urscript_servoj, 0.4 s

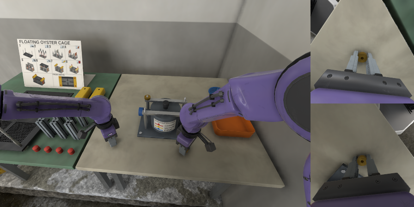R joints 151 -12 15 114 16 -40 -25, 440 -122 15, 0 0 -100, -76 65 0, 27. L joints 132 35 35 110 -45 -66 10, 476 199 15, 1 0 -100, 84 54 0, 27. Torso joints 615. Base. Camera 133 1 557, 74 1 -68, 1 -100 0
servoj([2.6317, -0.2117, 0.2574, 1.9912, 0.2755, -0.7010, -0.4344]) # right
rq_move(182) # right
servoj([2.3064, 0.6158, 0.6049, 1.9179, -0.7825, -1.1484, 0.1707]) # left
rq_move(182) # left
set_torso([0.615])
set_base([0.000, 0.000, 0.0000])

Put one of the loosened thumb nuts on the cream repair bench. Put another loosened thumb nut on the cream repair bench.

servoj([2.6292, -0.2133, 0.2576, 1.9932, 0.2747, -0.6944, -0.4363]) # right
rq_move(130) # right
servoj([2.3013, 0.6149, 0.6048, 1.9149, -0.7766, -1.1515, 0.1674]) # left
rq_move(130) # left
set_base([0.000, 0.000, -0.0002])
